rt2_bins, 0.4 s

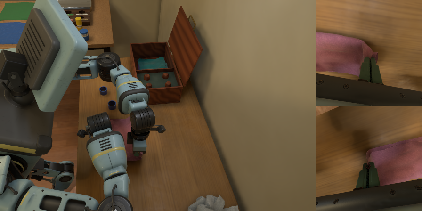R 380 -62 74, 9 2 -100, 10 99 3, 3. L 487 -76 82, -10 -3 -99, -11 -99 4, 2. Base. Camera 413 -596 959, 18 64 -74, 98 -19 7

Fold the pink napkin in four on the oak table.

0 128 132 134 127 128 129 248 128 132 133 126 128 128 248 128 128 128
